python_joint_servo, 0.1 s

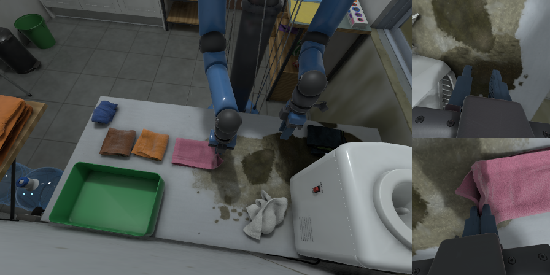R joints -17 15 78 -3 -93 16, 509 -100 827, 0 -5 -100, 1 -100 5, 5. L joints -14 -6 115 -3 -97 -76, 429 139 902, 21 0 -98, -98 0 -21, 29. Torso joints 753. Base. Camera 824 -121 1540, -45 -5 -89, -15 99 2
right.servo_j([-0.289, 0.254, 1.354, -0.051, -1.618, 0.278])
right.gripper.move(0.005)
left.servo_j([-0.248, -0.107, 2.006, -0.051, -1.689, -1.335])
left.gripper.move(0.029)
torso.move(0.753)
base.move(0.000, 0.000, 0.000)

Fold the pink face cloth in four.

right.servo_j([-0.222, 0.236, 1.439, -0.016, -1.681, 0.212])
right.gripper.move(0.000)
